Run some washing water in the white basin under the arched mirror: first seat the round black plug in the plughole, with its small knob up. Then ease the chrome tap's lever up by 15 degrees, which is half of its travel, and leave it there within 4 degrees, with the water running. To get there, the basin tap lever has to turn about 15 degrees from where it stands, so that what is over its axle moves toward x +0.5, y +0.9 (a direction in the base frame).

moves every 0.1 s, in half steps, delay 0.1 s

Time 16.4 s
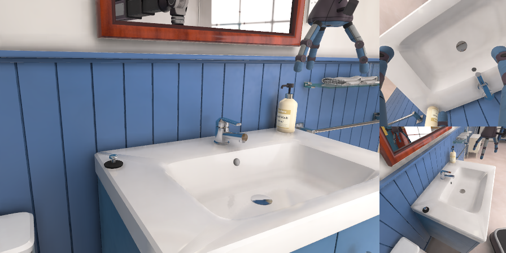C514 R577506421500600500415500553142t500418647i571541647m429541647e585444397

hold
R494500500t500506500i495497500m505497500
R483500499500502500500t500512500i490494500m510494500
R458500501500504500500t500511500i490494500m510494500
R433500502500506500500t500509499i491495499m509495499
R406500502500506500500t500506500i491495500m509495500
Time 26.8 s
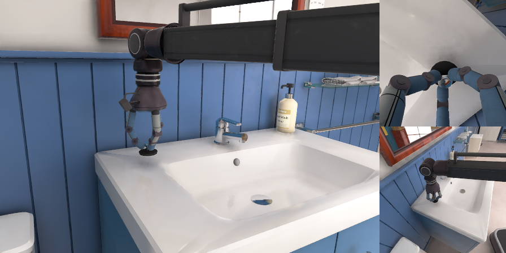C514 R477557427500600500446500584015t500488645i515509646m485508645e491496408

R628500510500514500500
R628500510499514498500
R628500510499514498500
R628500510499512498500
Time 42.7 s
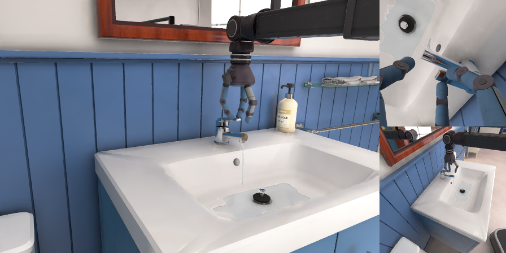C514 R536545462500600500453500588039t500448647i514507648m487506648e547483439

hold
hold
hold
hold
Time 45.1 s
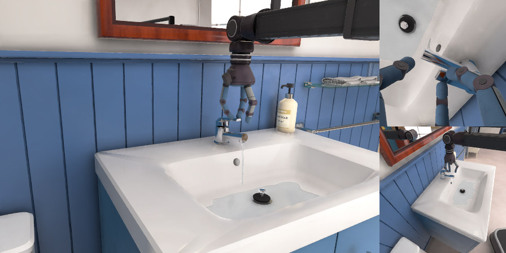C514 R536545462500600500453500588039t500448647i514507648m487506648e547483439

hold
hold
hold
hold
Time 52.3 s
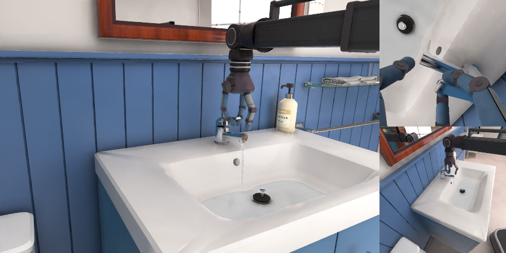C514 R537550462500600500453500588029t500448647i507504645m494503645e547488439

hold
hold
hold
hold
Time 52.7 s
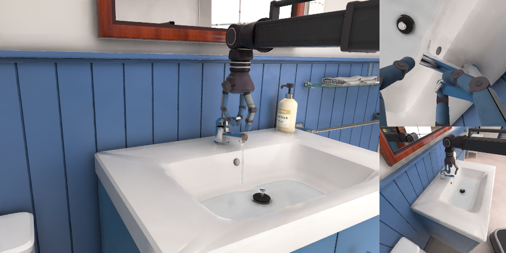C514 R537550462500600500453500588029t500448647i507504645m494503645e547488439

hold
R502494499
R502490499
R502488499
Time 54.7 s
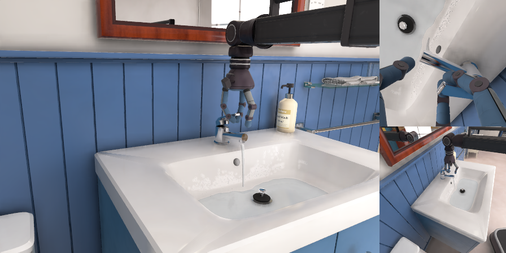C514 R536548463500600500453501588029t500448647i507505645m494504645e547486440

hold
R499504504t500503500i514507501m485507502
R496504508t500509500i519510501m480510502
R495504510t500512500
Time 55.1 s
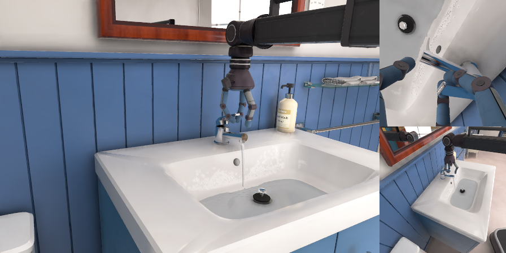C514 R536548463500600500453501588035t500449647i511507645m490507645e547486440

Rt500512500m489506501
Rt500512500
Ri501500500m499501500
Rt500505498i491495497m509495496
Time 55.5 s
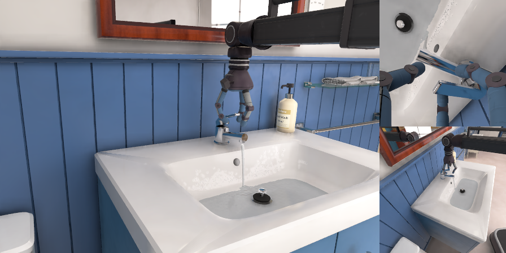C514 R536548464500600500453500588046t500465647i525515646m475514647e546487441

R500502500t500502500i501500500m499500500
Rt500503500i498499500m502499500
Rt500509498i492495497m508495497
Rt500502501i503502501m497502501
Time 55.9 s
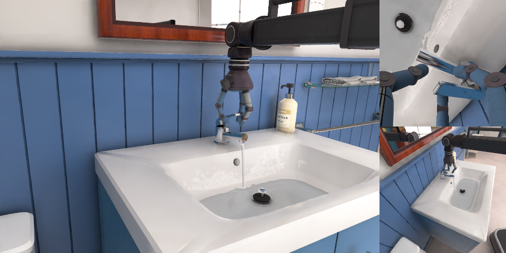C514 R536549464500600500453500588039t500470646i522513646m478513646e546487441

Rt500499501
hold
hold
hold
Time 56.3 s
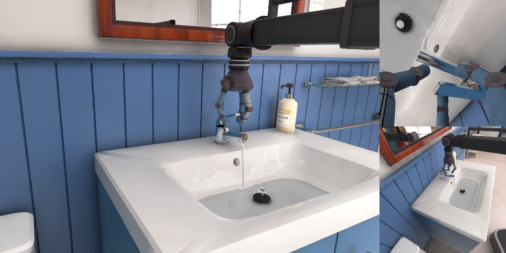C514 R536549464500600500453500588042t500471647i525514646m475514647e546487441

hold
hold
hold
hold
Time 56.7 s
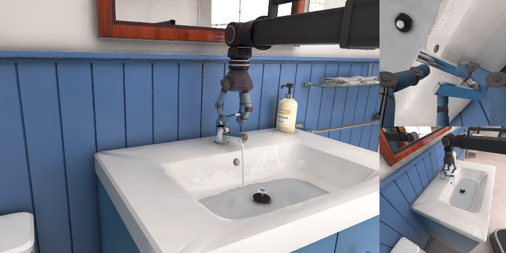C514 R536549464500600500453500588043t500471647i525515647m474515647e546487441

hold
hold
hold
hold
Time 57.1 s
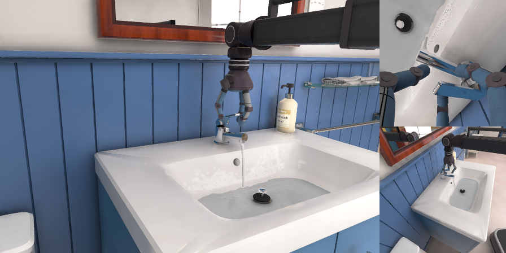C514 R536549464500600500453500588043t500471647i525515647m474515647e546487441

hold
hold
R500496500
R500484500e500484500
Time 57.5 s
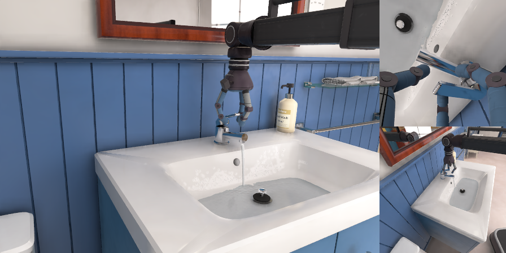C514 R536549464500600500453500588043t500471647i525515647m474515647e546487441

R500468500e500468500
R502454499e502454499
R502452499e502452499
R502464499e502464499
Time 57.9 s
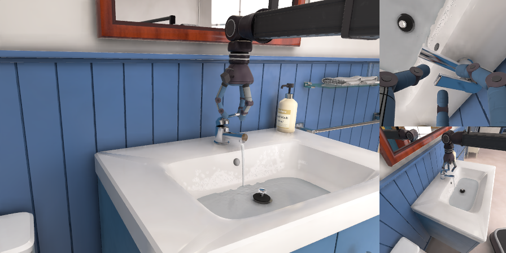C514 R536543464500600500453500588043t500471647i525515647m474515647e546483441

R500482500
hold
hold
hold
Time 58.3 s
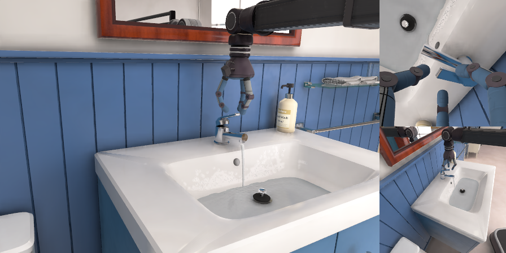C514 R536540464500600500453500588043t500471647i525515647m474515647e546478441

hold
Ri491495501m510495500
Ri492495502m508495502
Ri492495502m508495502
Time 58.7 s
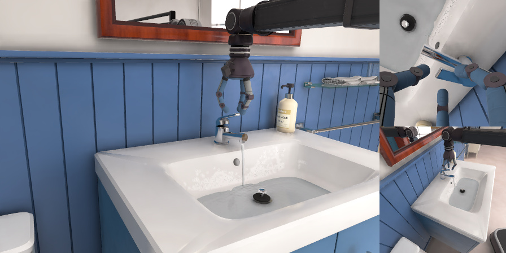C514 R536540464500600500453500588037t500470647i522513648m478513647e546478441

Ri491495500m509495500
Ri489494498m511494498
Ri491495498m509495498
hold
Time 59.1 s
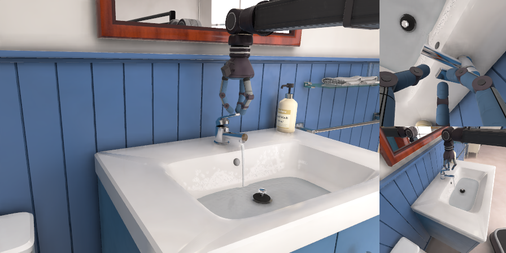C514 R536540464500600500453500588020t500471647i511506648m489506648e546478441

hold
hold
hold
hold
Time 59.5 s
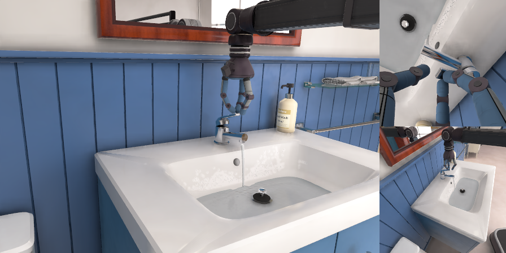C514 R536540464500600500453500588016t500471647i508505647m492504647e546478441

hold
hold
hold
hold
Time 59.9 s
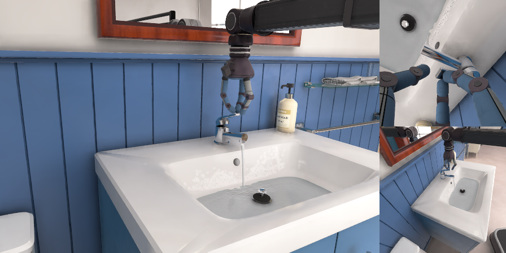C514 R536540464500600500453500588015t500471647i508505647m492504647e546478441

hold
R500504500
R500512500e500512500
R500518500e500518500
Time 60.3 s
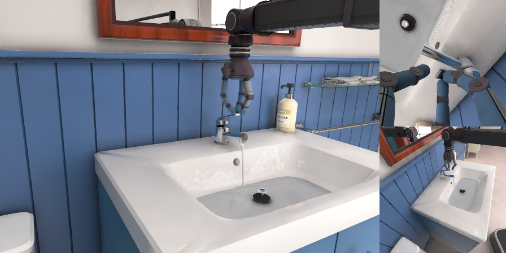C514 R536540464500600500453500588015t500471647i508504647m493504647e546478441

Ri499499500m501500500
Ri498500500
Ri498502501m501503501
Ri498504501m500504501
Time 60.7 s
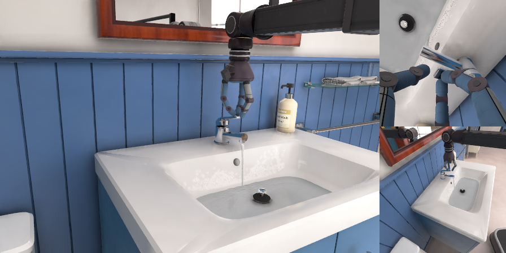C514 R536542464500600500453500588013t500471647i507502646m493502646e546481441

Ri499505501m500506501
Ri500506501m500506501
hold
hold
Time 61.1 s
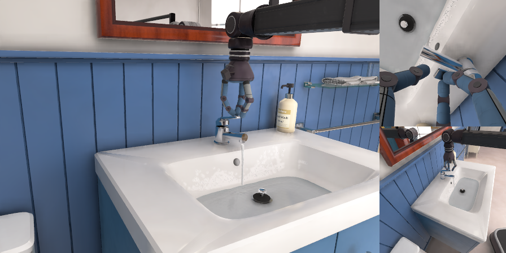C514 R536542464500600500453500588016t500471647i506506647m493507647e546481441

hold
hold
hold
hold
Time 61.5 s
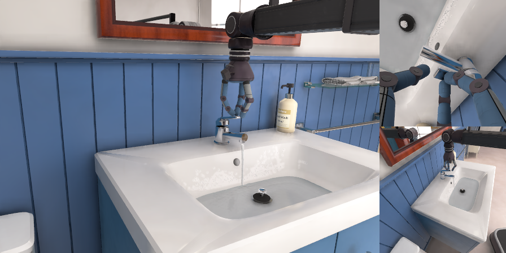C514 R536542464500600500453500588017t500470647i506508647m493508647e546481441

Ri501496499m500496499
Ri501492499m501492499
Ri501490498m501489498
Ri501490498m501489498
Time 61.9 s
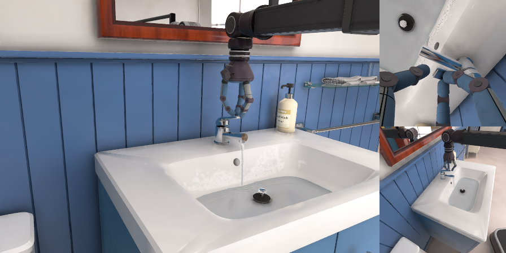C514 R536542464500600500453500588015t500470647i507504646m493504646e546481441

R501494497e501494497
R501484497i499500500m500499500e501484497
R501476497i498507502m500507502e502476499
R502478499m500508502e502480499
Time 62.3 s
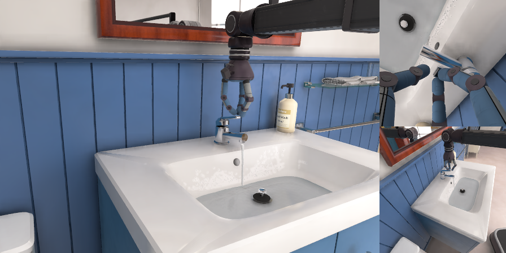C514 R536541464500600500453500588014t500471647i508497645m493497645e546480441

R500500500e500500500
hold
hold
hold
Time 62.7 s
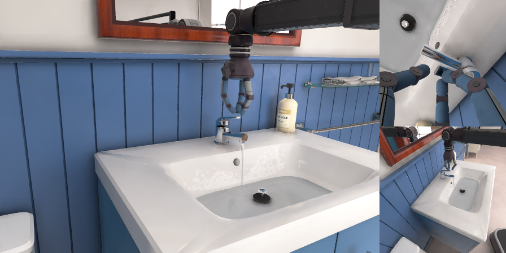C514 R536540464500600500453500588014t500470647i507504647m493503647e546479441

hold
hold
hold
hold
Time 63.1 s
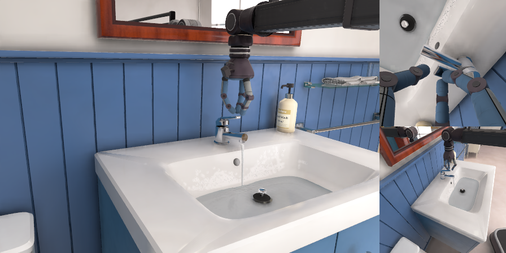C514 R536540464500600500453500588014t500470647i507504647m493503647e546479441

hold
hold
hold
hold
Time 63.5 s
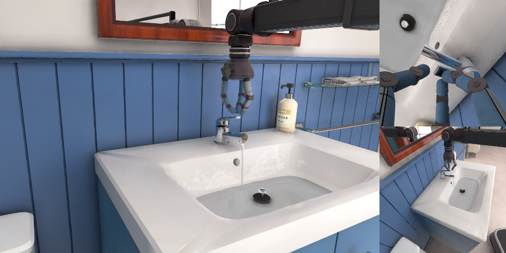C514 R536540464500600500453500588014t500470647i507504647m493503647e546479441

hold
hold
hold
hold
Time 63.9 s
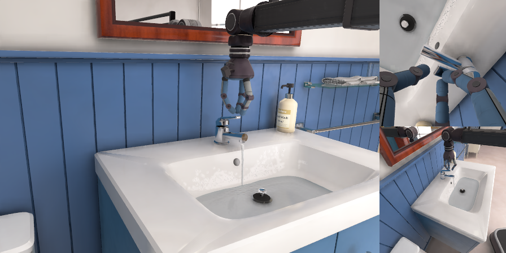C514 R536540464500600500453500588014t500470647i507504647m493503647e546479441

hold
hold
hold
hold
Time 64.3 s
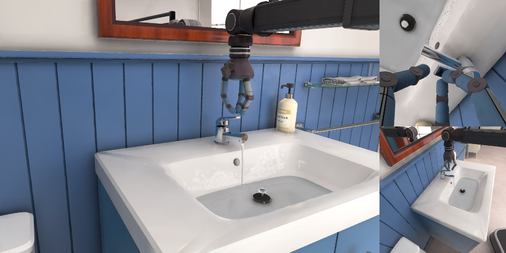C514 R536540464500600500453500588014t500470647i507504647m493503647e546479441

hold
hold
hold
hold
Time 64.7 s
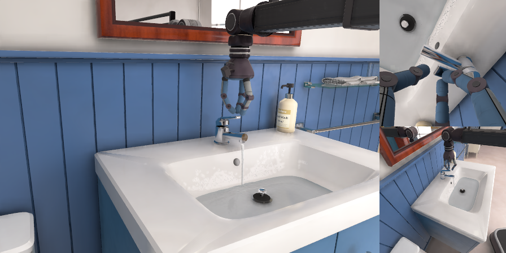C514 R536540464500600500453500588014t500470647i507504647m493503647e546479441

hold
hold
hold
hold
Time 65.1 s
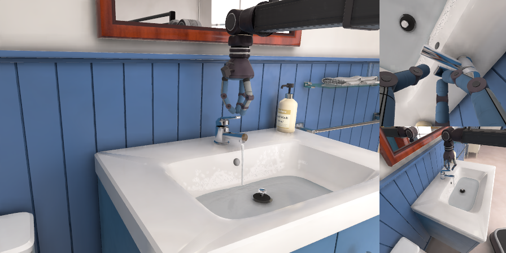C514 R536540464500600500453500588014t500470647i507504647m493503647e546479441

hold
hold
hold
hold
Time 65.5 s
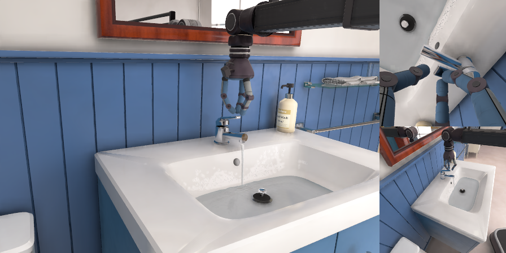C514 R536540464500600500453500588014t500470647i507504647m493503647e546479441

hold
hold
hold
hold
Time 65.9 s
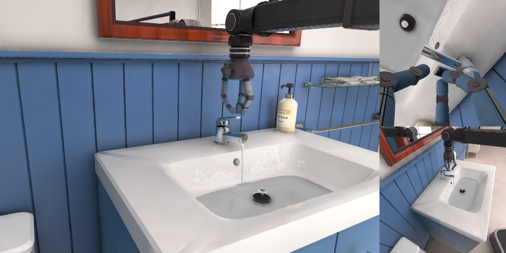C514 R536540464500600500453500588014t500470647i507504647m493503647e546479441

hold
hold
hold
hold
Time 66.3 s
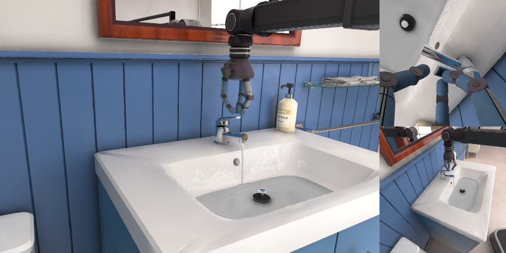C514 R536540464500600500453500588014t500470647i507504647m493503647e546479441

hold
hold
hold
hold
